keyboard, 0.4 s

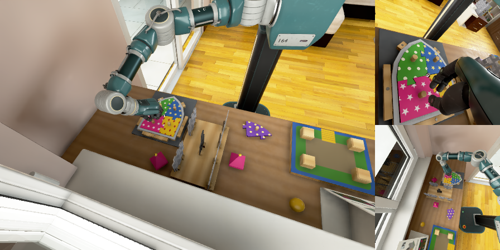R -176 595 426, 2 100 2, 82 -3 57, 11, tips 15 33 124, 24 58 126, 5 60 125, -10 43 56, -22 42 51. Base. Camera 669, -4 84 54, 100 5 0

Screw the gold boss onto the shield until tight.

> d62 r55 s40 k1 e23 z46 thumb 0 -17 0 index 0 19 0 middle 1 19 0 ring 0 -2 6 little 0 -1 4
